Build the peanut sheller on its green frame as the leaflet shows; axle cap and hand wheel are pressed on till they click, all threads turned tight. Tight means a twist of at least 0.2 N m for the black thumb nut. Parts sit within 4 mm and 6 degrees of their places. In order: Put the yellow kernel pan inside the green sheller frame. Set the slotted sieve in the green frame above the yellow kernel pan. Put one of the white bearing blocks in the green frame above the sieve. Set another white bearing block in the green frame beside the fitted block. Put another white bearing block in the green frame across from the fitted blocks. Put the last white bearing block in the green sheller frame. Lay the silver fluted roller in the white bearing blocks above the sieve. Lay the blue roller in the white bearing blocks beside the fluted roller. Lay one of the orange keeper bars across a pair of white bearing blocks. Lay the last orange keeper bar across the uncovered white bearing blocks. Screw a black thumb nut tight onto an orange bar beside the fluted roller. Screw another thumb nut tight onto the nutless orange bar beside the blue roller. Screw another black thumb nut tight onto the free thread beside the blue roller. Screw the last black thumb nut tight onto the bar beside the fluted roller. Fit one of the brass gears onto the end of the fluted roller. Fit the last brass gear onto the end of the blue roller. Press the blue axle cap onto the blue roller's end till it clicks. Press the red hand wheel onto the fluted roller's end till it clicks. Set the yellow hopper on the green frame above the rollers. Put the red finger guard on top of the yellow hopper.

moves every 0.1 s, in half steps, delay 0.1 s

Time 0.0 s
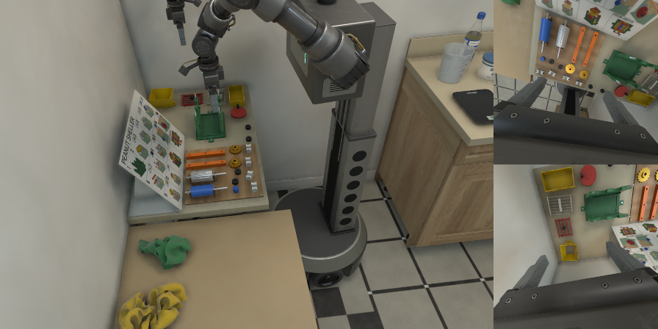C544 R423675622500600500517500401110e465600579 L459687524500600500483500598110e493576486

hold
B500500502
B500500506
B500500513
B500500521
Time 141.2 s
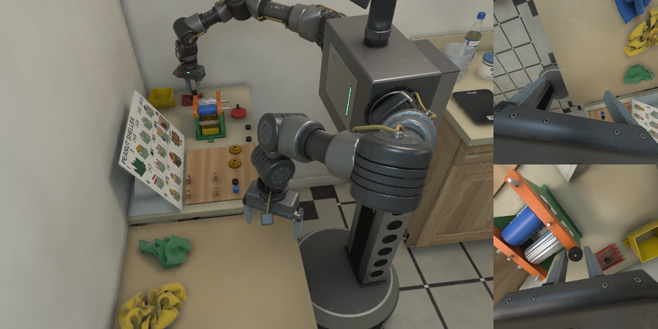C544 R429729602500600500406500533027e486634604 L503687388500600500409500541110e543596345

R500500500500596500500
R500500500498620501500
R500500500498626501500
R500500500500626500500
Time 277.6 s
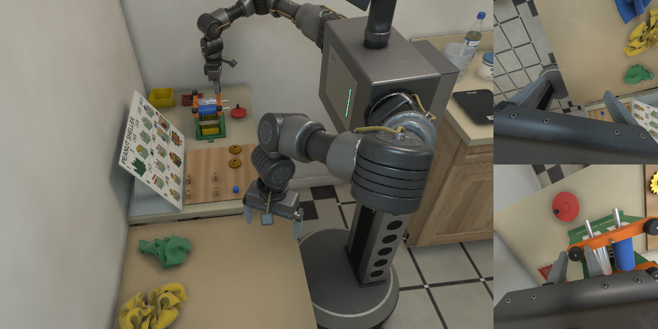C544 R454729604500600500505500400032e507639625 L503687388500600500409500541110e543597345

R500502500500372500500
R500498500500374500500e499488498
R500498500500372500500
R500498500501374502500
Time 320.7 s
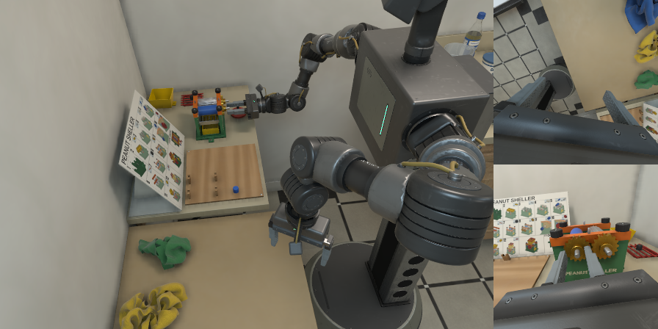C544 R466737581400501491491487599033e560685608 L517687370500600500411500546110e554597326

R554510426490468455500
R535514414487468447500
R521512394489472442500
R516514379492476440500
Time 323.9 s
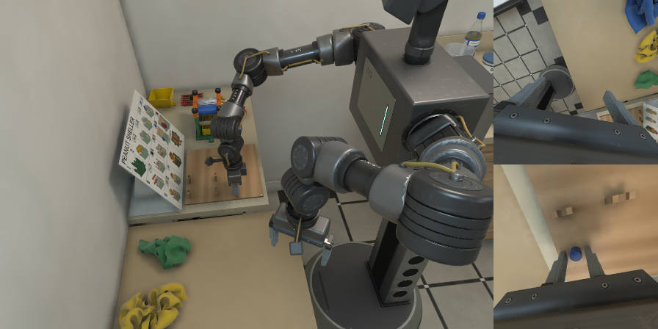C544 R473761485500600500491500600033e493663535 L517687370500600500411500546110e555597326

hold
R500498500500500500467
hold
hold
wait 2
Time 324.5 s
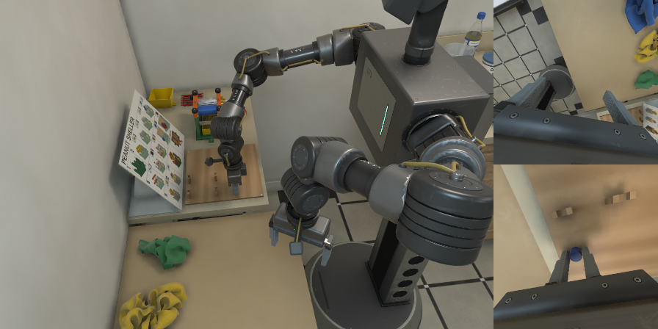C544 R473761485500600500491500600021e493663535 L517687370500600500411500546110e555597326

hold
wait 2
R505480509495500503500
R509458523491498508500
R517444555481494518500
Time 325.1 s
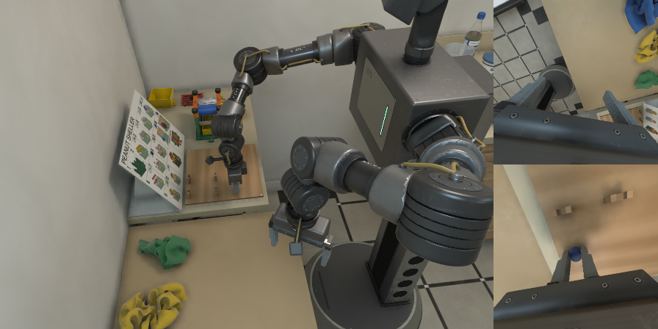C544 R474760486499600499491501600021e493662536 L517687370500600500411500546110e555597326

R527446584472490531500
R533450603464490542500
R534456612463490548500
R527464616466492553500
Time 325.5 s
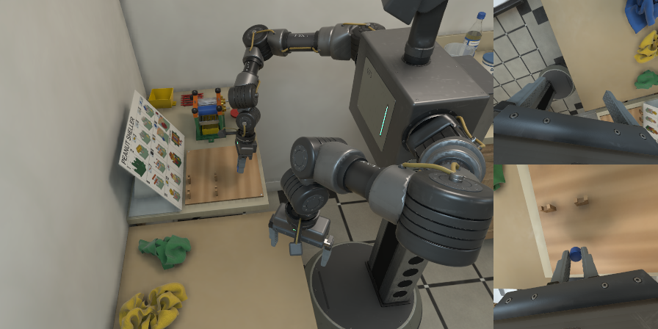C544 R479748503476595479482518597021e501658568 L517687370500600500411500546110e555597326

R520472616471494557500e686524685
R510478619479498559500
R503482622485502560500
R496486630488506563500
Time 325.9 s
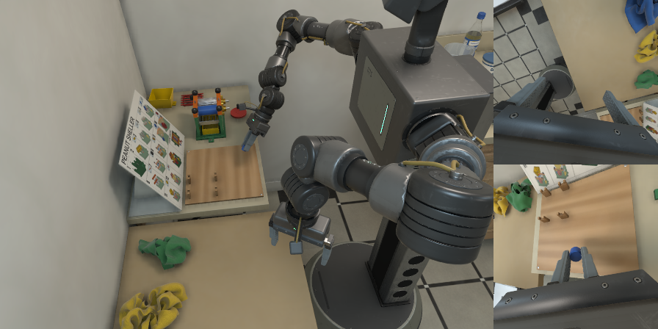C544 R483742525445575462471526592021e535662605 L517687370500600500411500546110e554597326

R490488636492510565500
R483488640498516567500
R478488636502520566500
R475490631505524562500e509554488
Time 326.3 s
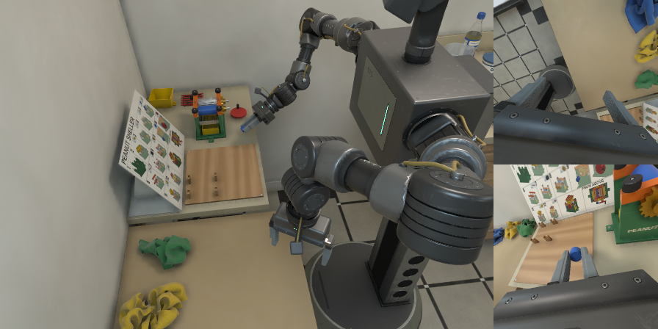C544 R481739552417543464469517593021e558664615 L517687370500600500411500546110e554597326

R472492626506526557500e494562478
R468492607507528547500
R467494589506526538500
R470496562505522527500e499556475
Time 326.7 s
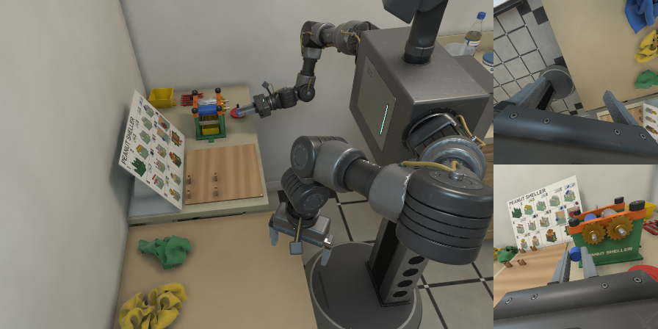C544 R475737575402512481482504598021e559674612 L517687370500600500411500546110e554597326

R476498538504516519500e502544480
R486500515503510510500
hold
R498502501501502502500
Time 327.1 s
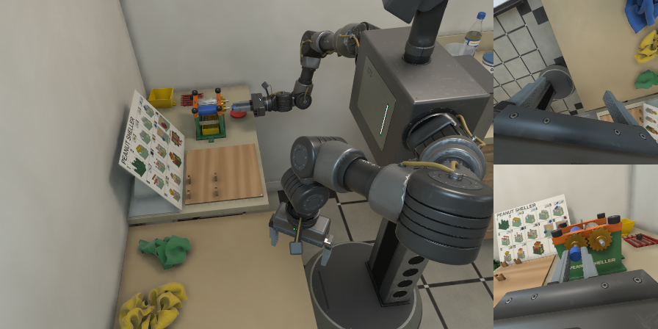C544 R471736582400500491491500600021e558683608 L517687370500600500411500546110e554597326

hold
R500500500
R497500499
R487500498
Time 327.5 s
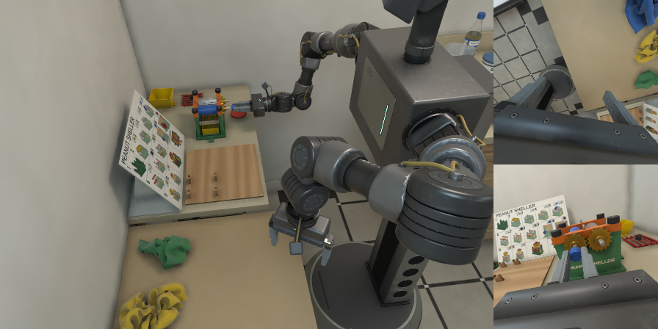C544 R471737582400500492492500600021e558683608 L517687370500600500411500546110e554597326

R479500496
R475498496e498508497
R472500496e500508496
R475500496
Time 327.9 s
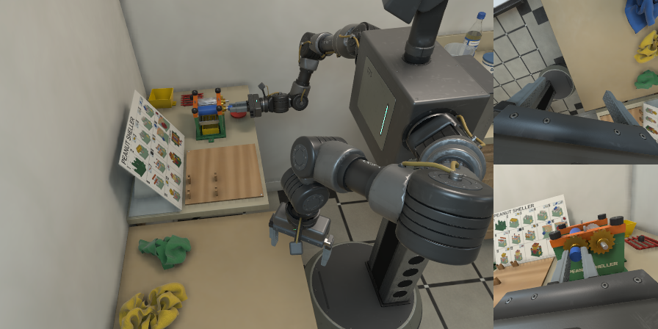C544 R466736582400500492492500600021e557684607 L517687370500600500411500546110e554597326

R475500496
R470500497
R466500497
hold
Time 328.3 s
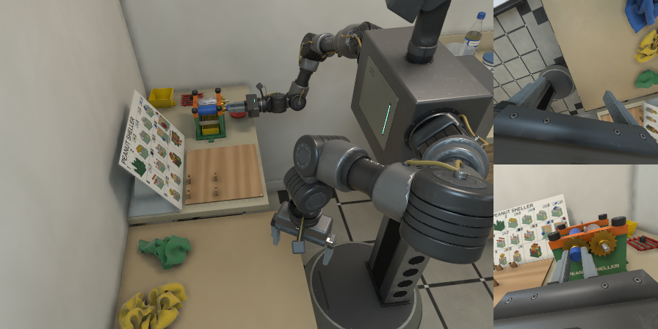C544 R465737582400500491491500600021e557685607 L518687370499600500411499546110e554597326

R468500498 L490504499
R470500497
hold
R477500497
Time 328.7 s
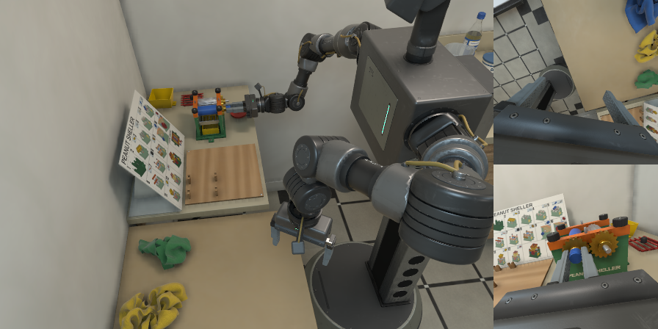C544 R463737582400500491491500600021e557685606 L518687370499600500411499546110e554597326

R488500500
R500500500
R507500500 L493502500
R511500498
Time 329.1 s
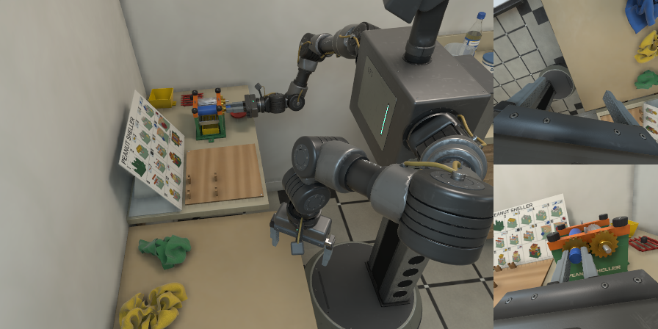C544 R463737582400500491491500600021e557685606 L517687370499600500411500546110e555597325

R512500500 L499498503
hold
R505500501
R507500503
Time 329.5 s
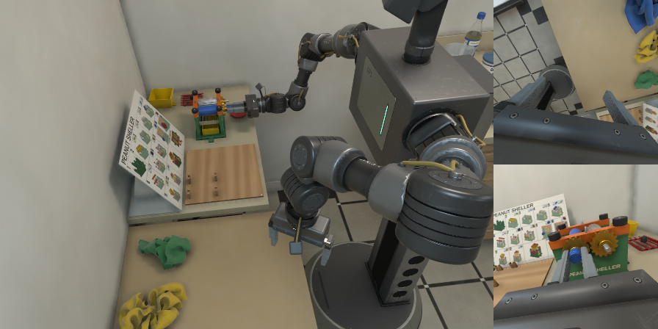C544 R464737581400500491491500600021e557685607 L517687370500600500411500546110e554597326

hold
R505500504 L503500501
R501500502
R497500502
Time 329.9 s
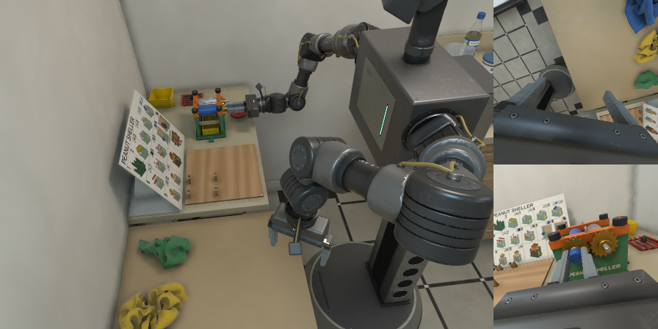C544 R464737581400500491491500600021e557685607 L516687370500600500411500546110e554597326

hold
R498500501 L502500499
R497500499 L501500497
hold
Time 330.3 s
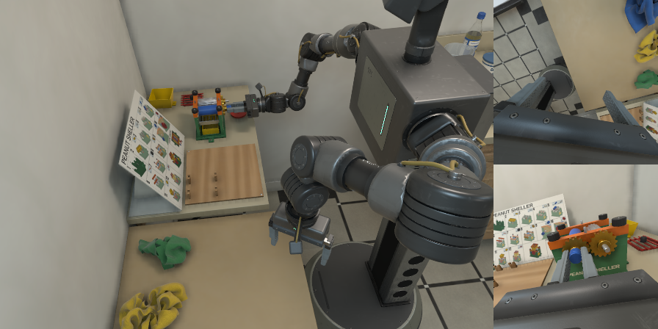C544 R464737582400500491491500600021e557685607 L517687370500600500411500546110e554597326

hold
R499500498500500500510
hold
hold
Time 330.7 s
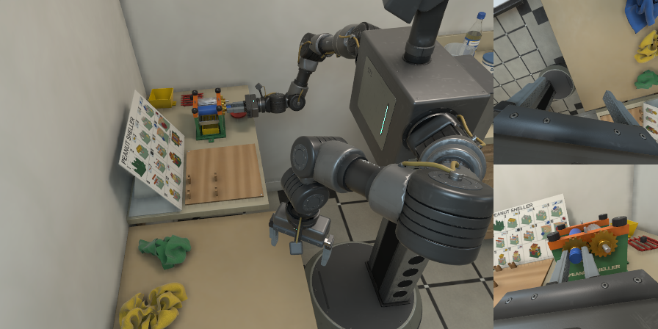C544 R464737581400500492492500600030e557685607 L517687370500600500411500546110e554597326

hold
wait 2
R513498502
R525500504
R535500505
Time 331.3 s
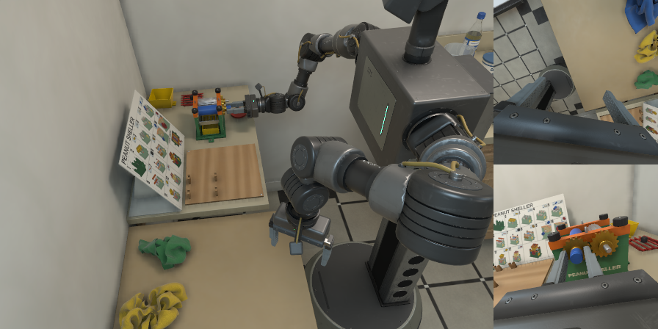C544 R464737581400500491491500600031e557685607 L517687370500600500411500546110e554597326

R536500502
R523498500
hold
R500500500
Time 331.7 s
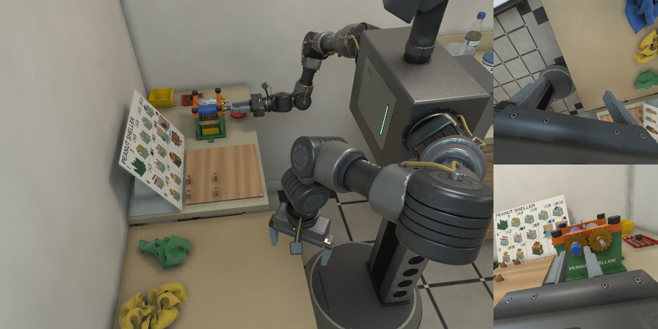C544 R471737582400500492492500600031e560684608 L517687370500600500411500546110e554597326

hold
hold
R508496502489498493540
R520492507475498482540
